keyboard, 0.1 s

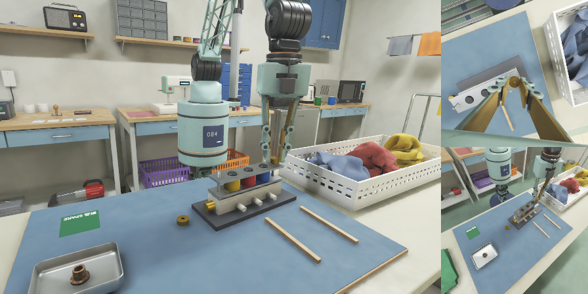R 160 207 650, 0 100 0, 100 0 4, 27. Base. Camera 354, 1 29 96, 100 -3 0

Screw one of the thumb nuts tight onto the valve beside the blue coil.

> e9 x3
